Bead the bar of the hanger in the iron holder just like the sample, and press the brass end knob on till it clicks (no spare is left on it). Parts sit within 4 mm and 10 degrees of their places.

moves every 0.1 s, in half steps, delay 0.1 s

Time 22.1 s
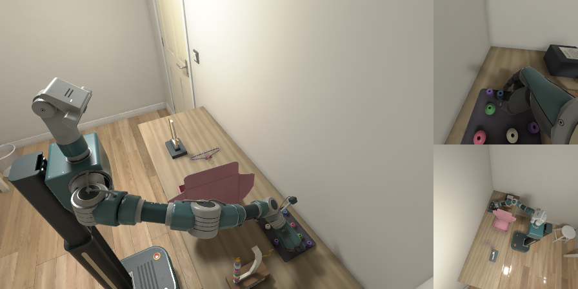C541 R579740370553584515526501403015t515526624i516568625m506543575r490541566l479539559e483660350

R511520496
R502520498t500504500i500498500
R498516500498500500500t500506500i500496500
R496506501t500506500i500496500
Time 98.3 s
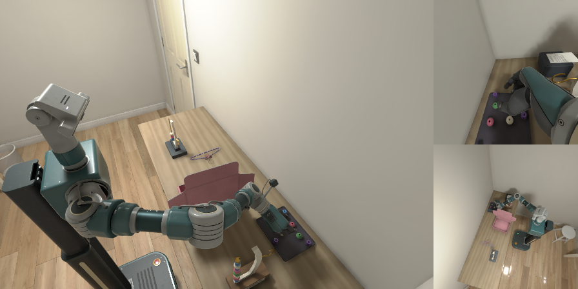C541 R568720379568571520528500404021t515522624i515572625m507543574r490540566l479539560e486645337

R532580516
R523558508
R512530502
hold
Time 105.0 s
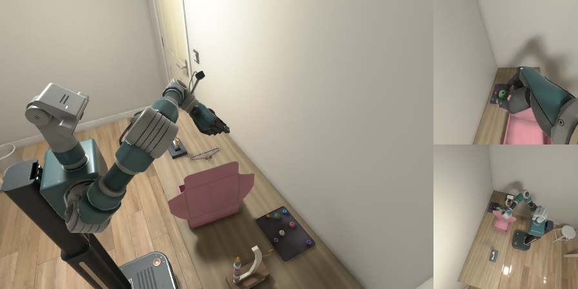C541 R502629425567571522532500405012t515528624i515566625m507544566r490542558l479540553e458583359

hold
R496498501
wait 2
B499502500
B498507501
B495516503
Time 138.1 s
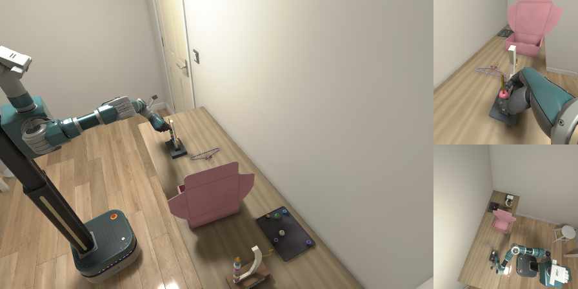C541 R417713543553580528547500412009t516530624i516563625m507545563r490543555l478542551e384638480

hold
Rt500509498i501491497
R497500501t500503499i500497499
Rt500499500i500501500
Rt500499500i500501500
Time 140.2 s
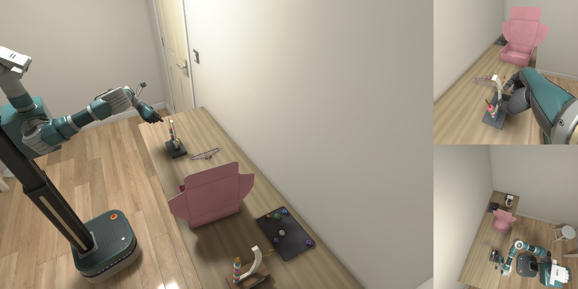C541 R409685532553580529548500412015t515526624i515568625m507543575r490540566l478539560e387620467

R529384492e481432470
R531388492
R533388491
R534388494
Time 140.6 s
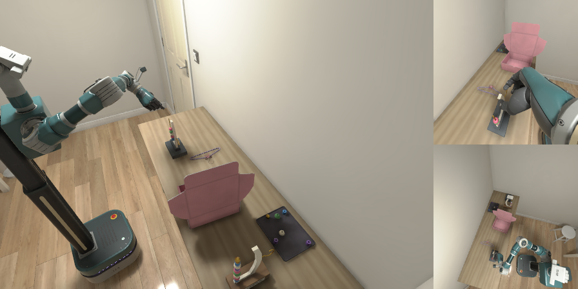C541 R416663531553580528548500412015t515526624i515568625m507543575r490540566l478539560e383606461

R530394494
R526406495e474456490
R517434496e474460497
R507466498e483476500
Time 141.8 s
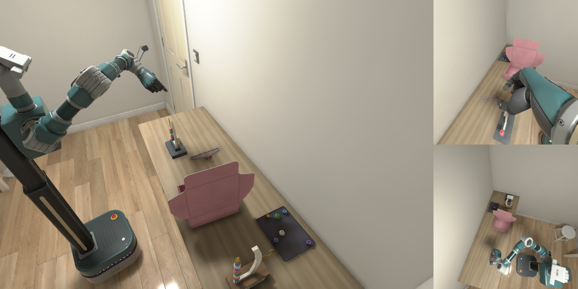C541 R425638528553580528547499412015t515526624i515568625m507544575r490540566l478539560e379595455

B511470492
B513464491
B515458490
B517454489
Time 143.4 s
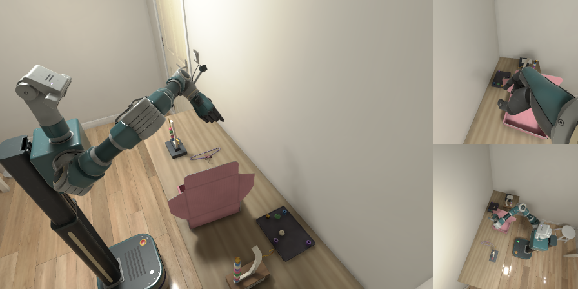C541 R502638452557580521535500406015t515526624i515568625m507544575r490540566l478539560e447595385

B517453488
B515458489
B513463491
B511468493
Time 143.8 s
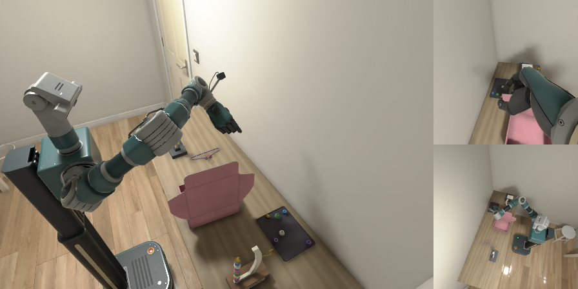C541 R518638434557580519532500405015t515526624i515568625m507544575r490540566l478539560e460595369

B509475494
B507481495
B505489497
B502495499
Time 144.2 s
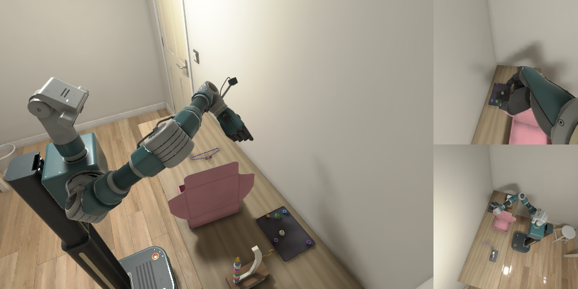C541 R525638424558580518530500405015t515526624i515568625m507544575r490540566l478539560e465595363

hold
hold
hold
hold
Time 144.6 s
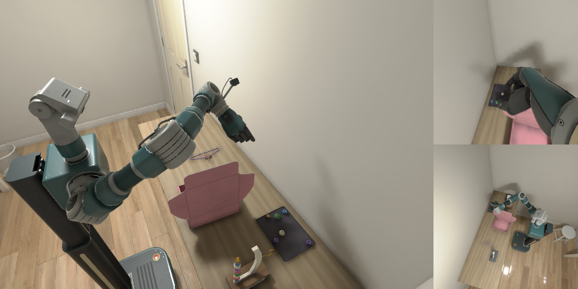C541 R525638424558580518530499405015t515526624i515568625m507544575r490540566l478539560e466595362

hold
hold
hold
hold
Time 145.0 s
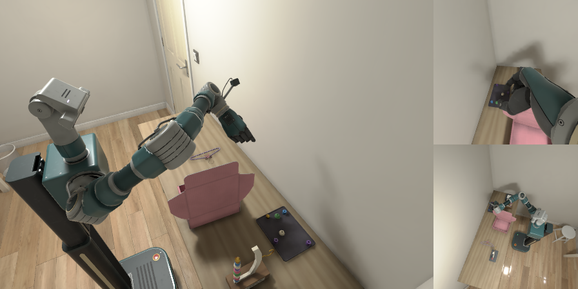C541 R526638423558580518530500405015t515526624i515568625m507544575r490540566l478539560e466595361

R506518477
R516538452500498500500
R527558425500496502500
R530566416497494504500
R529570412497494504500
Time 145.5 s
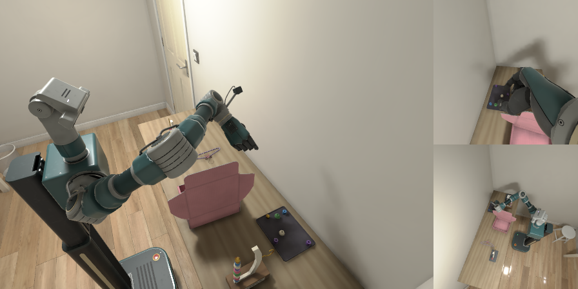C541 R529644415557580518531500405015t515526624i515568625m507544575r490540566l478539560e469597353

R529570414497494504500
R528566417499494504500
R527564423497494504500
R524564429497494504500e509548437
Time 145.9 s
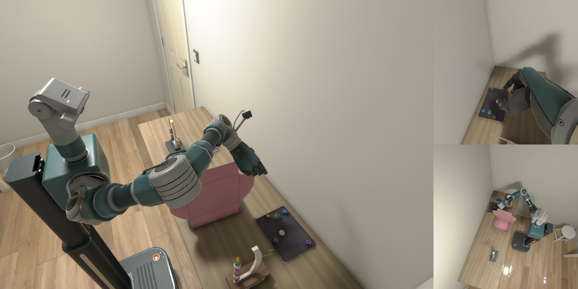C541 R536658398554582520535500406015t515526624i515568625m507544575r490540566l478539560e471604338

R520564439497494504500e508556439
R519566444499494504500e509564445
R516566450e506560452
R515566458500496502500
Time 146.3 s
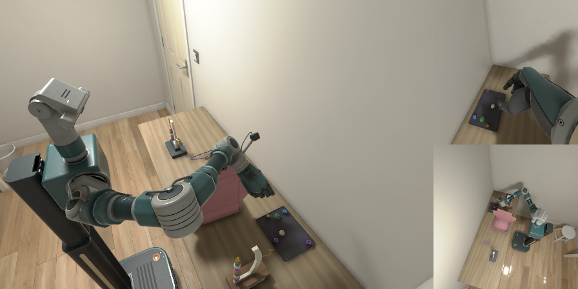C541 R541672385551583521539499408015t515526624i515568625m507544575r490540566l478539560e473614325

R512566465498496502500
R511570471498494502500e506550479
R508574475498494502500e506556479
R505578481499496504500e506550487
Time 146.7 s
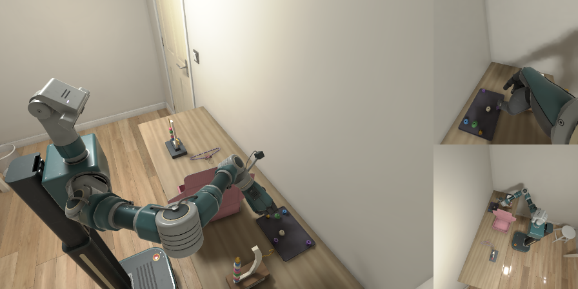C541 R544685377549584522542499409015t515526624i515568625m507544575r490540566l478539560e474623320

R504580488500496502500e508536501
R503588496500494502500
R502594500498494502500
R502604500497494504500
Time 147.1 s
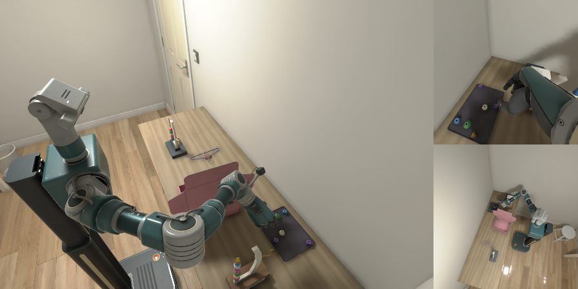C541 R546702375547585523545500411015t515526624i515568625m507544575r490540566l478539560e475632319

R502610502497492504500
R502610502499492504500
R503600505500494502500e514544535
R510580504e510538536
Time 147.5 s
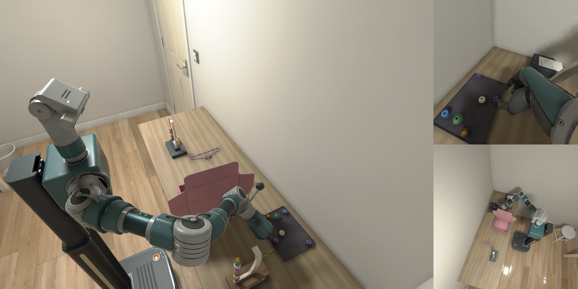C541 R547727375543587524550500413015t515526624i515568625m507544575r490540566l478539560e479644325

R511558506e508534528
R508532503500500500500e504526515
Re503510509
hold
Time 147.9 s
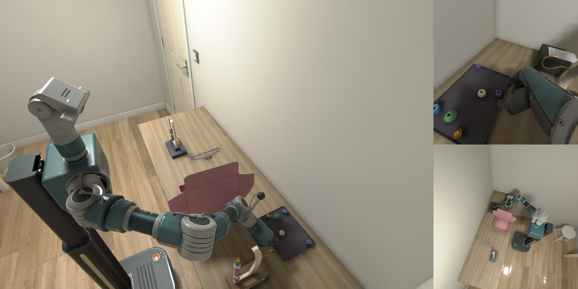C541 R549737376542587525550500414015t515526624i515568625m507544575r490540566l478539560e480648329

hold
R498498500
R504502499
R512510500
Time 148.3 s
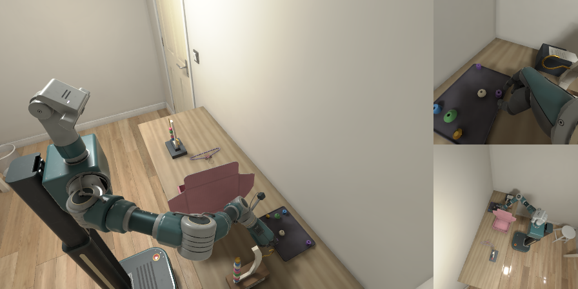C541 R549737376542587525550500414015t515526624i515568625m507544575r490540566l478539560e480648329

R518516501
R520520501
R516520499
R506522499
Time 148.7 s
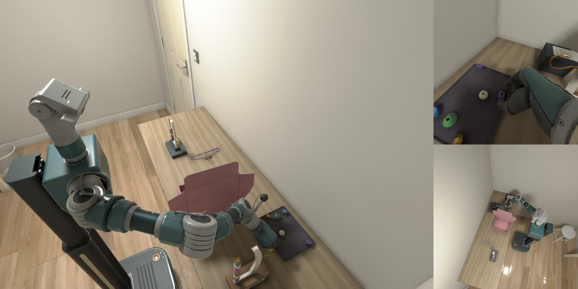C541 R553740376542587525550500414015t515526624i515568625m507544575r490540566l478539560e480650332

R500518500t500505500i500495500
R498512500t500509500
R498506500t500504500i500495500
Rt500503500i500494500
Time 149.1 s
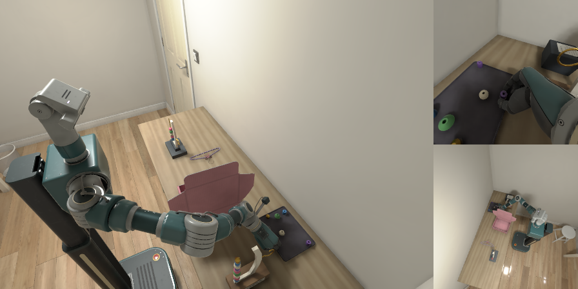C541 R554744375542587525550500414009t515530624i515565626m507543575r490540566l478539560e481653334

Rt500500499i500497499
Rt501506499i501494498m500500498r500500499l500500499
Rt501511497i502490496m500500497r500500497l501500497
R498494502t501513496i502489496
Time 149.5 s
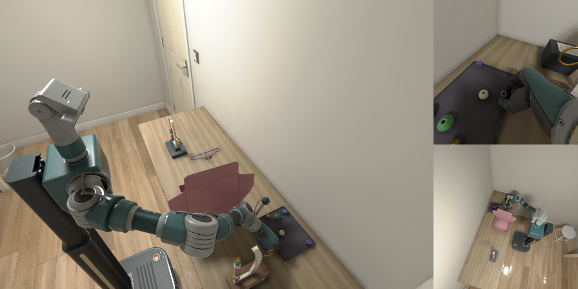C541 R554745375542587525550500414006t515531624i515561625m507544574r490540566l478539559e481653334

R498474502m500500497r500500497
R498450502m500500497r500500497l501500497
R505426507m500500497
R514414513t501511497m500500497r500500497
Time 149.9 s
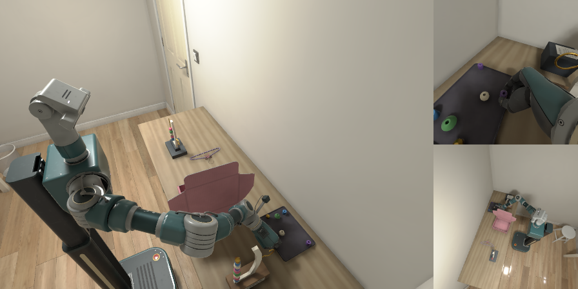C541 R554740375542587525550500414005t515533624i516561625m507544570r490540562l479539556e481650332

R527400519500502500500m500500497r500500497l500500498
R533394522500504502500
R536390526500506502500m500500497r500501497l500501498
R536392528500506500500e505454531
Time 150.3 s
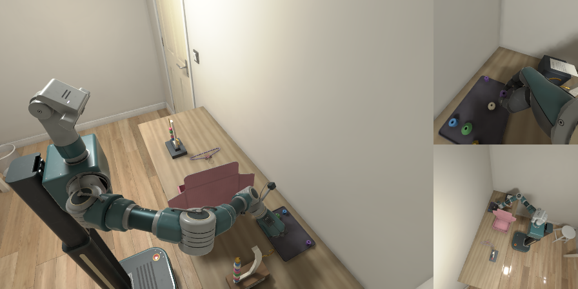C541 R559722378542587524549500413005t515532624i516561625m507544567r490540559l479539554e480642331

R534402528498506500500m500500497l500501499e504462535
R528412525498506500500e503468533
R522426526500506500500m500501498r499501499l500501499
R518430527500506498500
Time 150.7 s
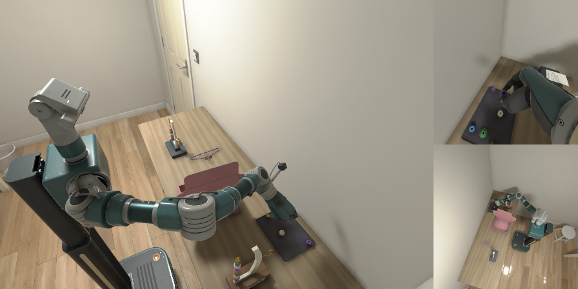C541 R566702384543588522546500411005t515532624i516561625m507544564r490541557l479540552e481634337

R510436534500504498500
R506438537500504498500t501512497r500502499l500501499
R501444541500504500500
R496446546500504500500
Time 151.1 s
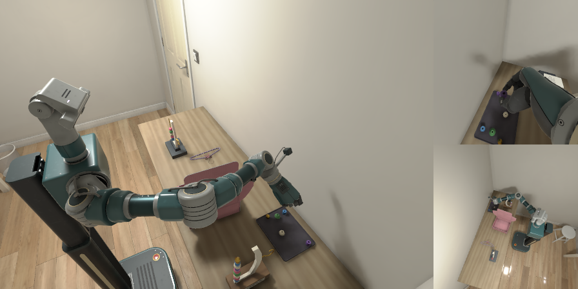C541 R570689390544587521543500410005t515532624i516561625m507545563r490542556l478541551e481630343

R489452551500504500500
R485456554500506500500
R480460558
R476464561500504500500
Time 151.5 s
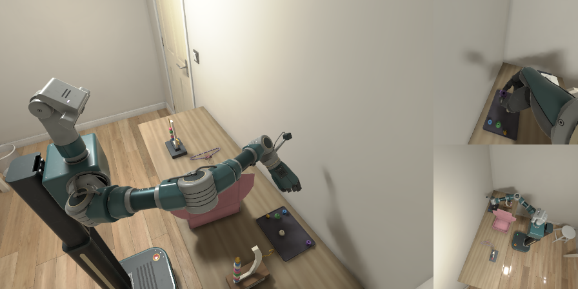C541 R569680399544588520540500408005t515533624i516561625m507545563r490543556l478542551e481626352

R471470566500504498500
R464474571500506498500
R456478582500506500500
R449478587500506500500
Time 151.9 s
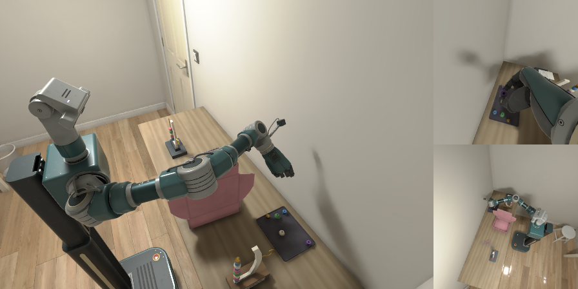C541 R563674412545587518537500407005t515533624i516561625m507545563r490543556l478542551e480624362

R447482584500506500500
R447484574500506500500
R447488564500506500500
R446490556500506500500
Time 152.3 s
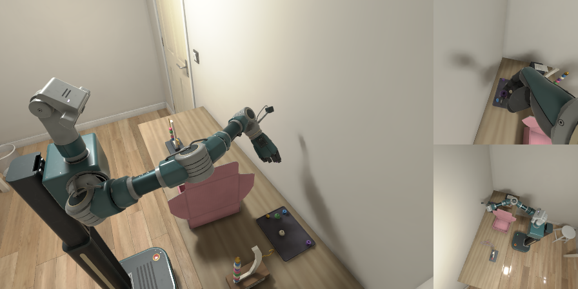C541 R553670430546588516533500406005t515533624i516561625m507545563r490543556l478542551e477623377

R443492549500504500500
R440496543500504500500
R436498534500504500500
R433502527500504500500
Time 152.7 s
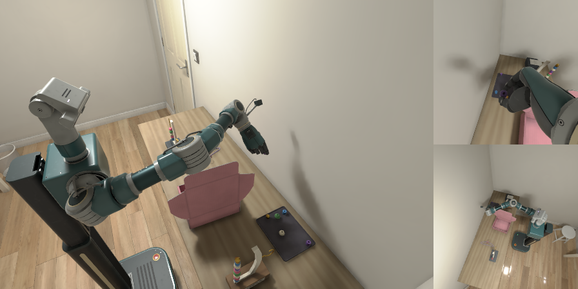C541 R542669439546587514529500404005t515533624i516561625m507545563r490543556l478542551e474621383

R432504517500504500500
R430508509500504500500
R425512500500506500500
R418516492500506502500e500488490
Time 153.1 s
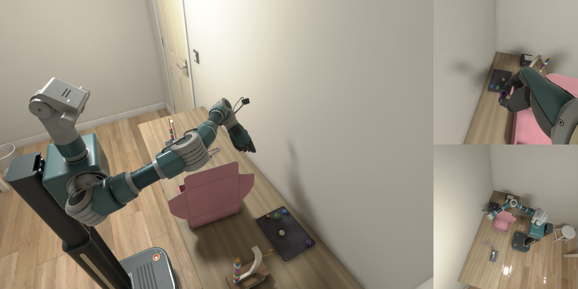C541 R530670442547587513527500404005t515533624i516561625m507545563r490543556l478542551e474620382

R405520488500506502500e493472491
R393522482500506500500e493472491
R393522482e489466494
R410520483e488472498
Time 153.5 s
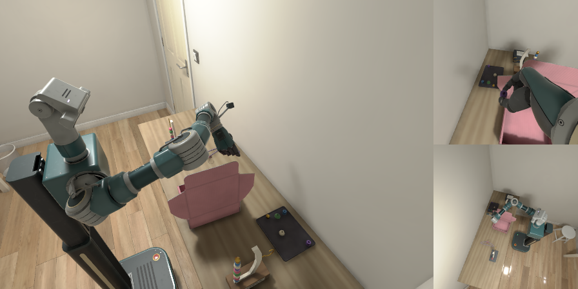C541 R512674439548587512523500403005t515533624i516561625m507545563r490543556l478542551e473615380

R445512489
hold
hold
hold
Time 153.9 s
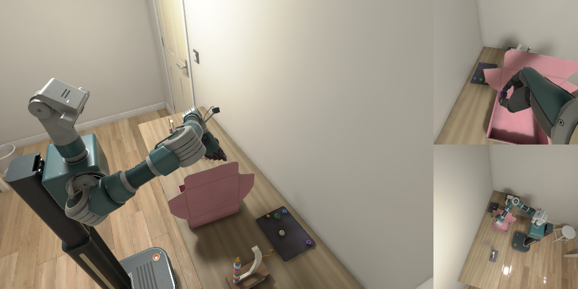C541 R500676436548587511523500403005t515533624i516561625m507545563r490543556l478542551e472611379

R496498501500500502500
hold
Rt502512496i501490497
B499502500
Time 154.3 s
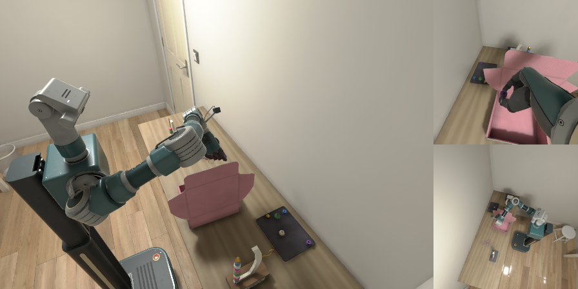C541 R500676436547588511522500403005t515533624i516561625m507545563r490543556l478542551e472611379

R498500502 B497508502
B494516504
B491526507
B487534509
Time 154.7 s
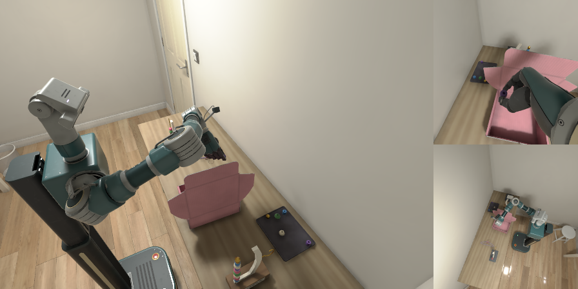C541 R499677438546588511523501403005t516533624i515562625m507545563r490543556l478542551e470611382

B484543511
B481549512
B479556514
B477560515
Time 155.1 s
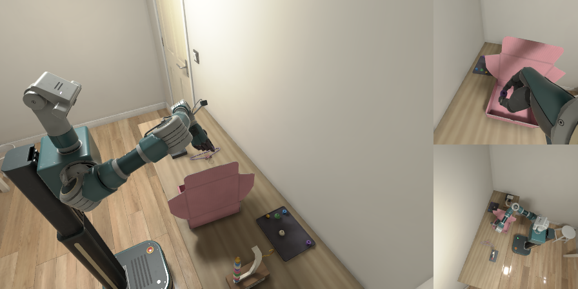C541 R484676455546588513526500403005t516533624i515562625m507545563r490543556l478542551e458611397

B476565516
B475568517
B473571518
B473571519
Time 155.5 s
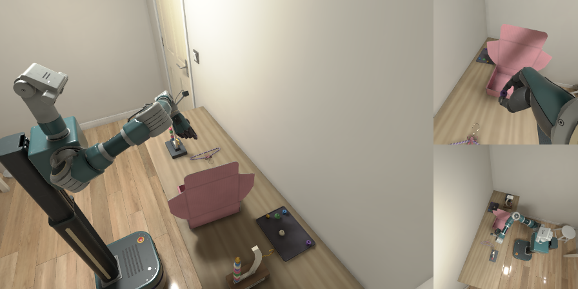C541 R458676482546588515530500405005t516533624i515562625m507545563r490543556l478542551e432611426

B473571518
B474570518
B474568517
Rt500511497i502488497 B475564516
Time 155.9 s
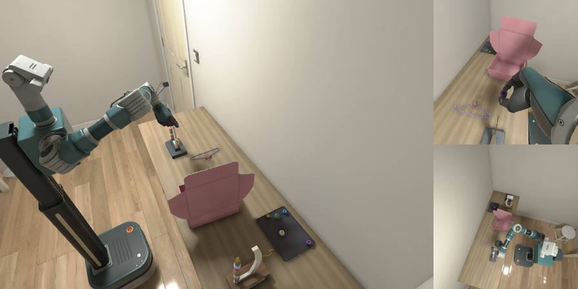C541 R435676504545588517535500406005t516533624i515562625m507545563r490543556l478542551e414611444

B477559515
B480554514
B483547512
B485540510
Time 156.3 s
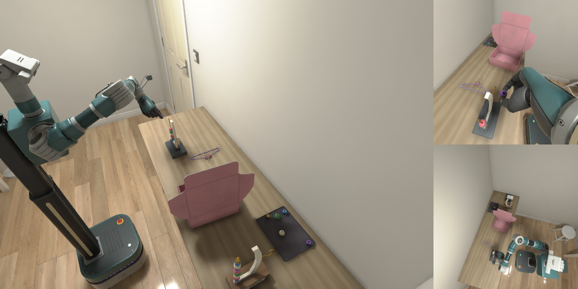C541 R408676527544588519539500408005t516533624i516562626m507545563r490543556l478542551e389612468

B488532508
B491524506
B495514503
hold
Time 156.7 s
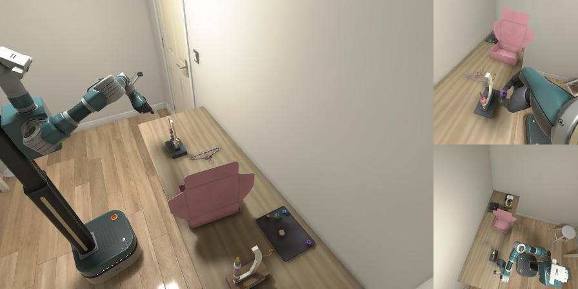C541 R396676537544588520541500409005t516533624i516562626m507545563r490543556l478542551e380612475

hold
R503502497 B500500500
R514514503
R527528512
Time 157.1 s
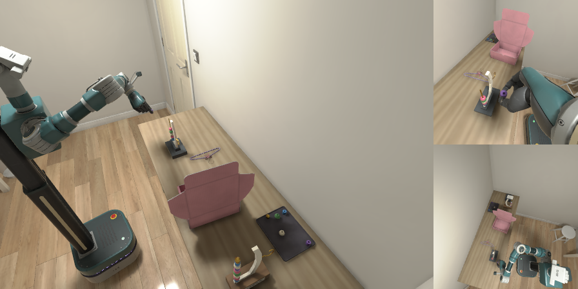C541 R396677537543588520541500409005t516533624i516562626m507545563r490543556l478542551e379612476

R540542517501502498500
R549548518501504498500
R544542514
R531530509
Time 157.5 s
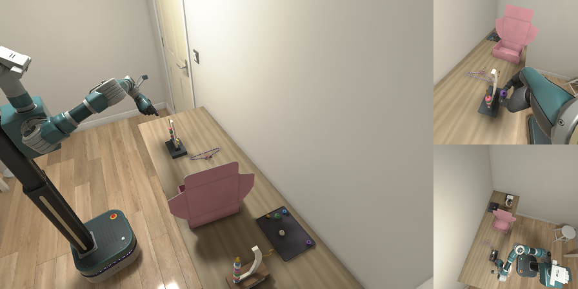C541 R404684541544588520540500408005t516533624i516562626m507545563r490543556l478542551e380617478

R513514505
hold
hold
hold
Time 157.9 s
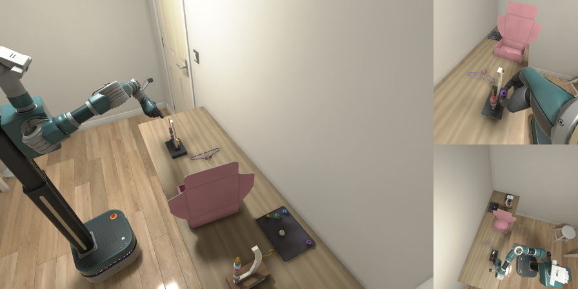C541 R408688542544587519539500408005t516533624i516562626m507545563r490543556l478542551e380620480

hold
R510500502
R523500502
R531500503
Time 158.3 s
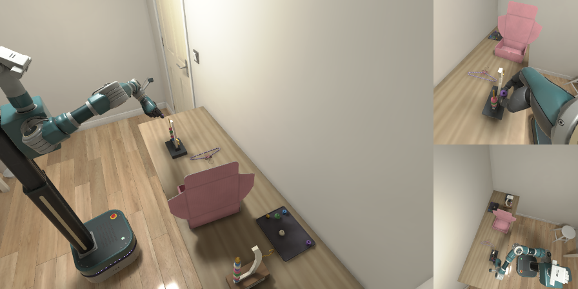C541 R410688542544588519539500408005t516533624i516562626m507545563r490543556l478542551e380621480

R531498503
R525498503
R521500501
R511504500
